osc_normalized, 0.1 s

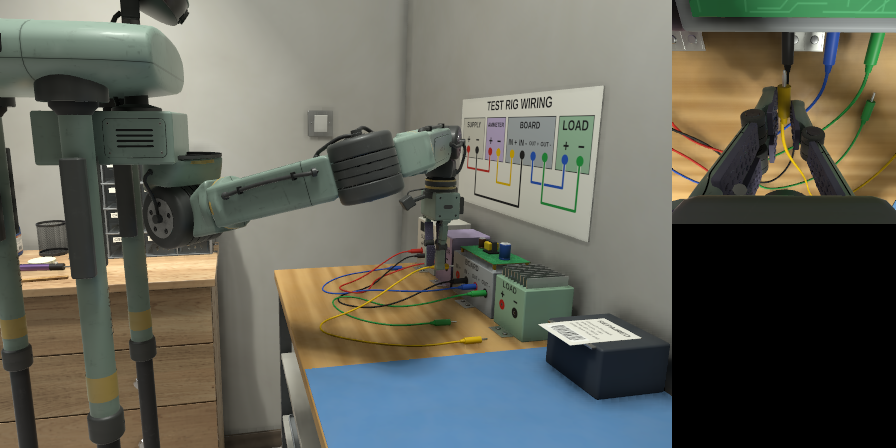R 723 69 911, 0 -1 -100, 4 -100 1, 11. Base. Camera 343 -918 1194, 16 97 -19, 99 -16 0

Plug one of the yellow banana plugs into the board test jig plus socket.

[0.032, 0.066, -0.051, 0.000, 0.000, 0.000, 1.00, 0.000, 0.000, 0.000]
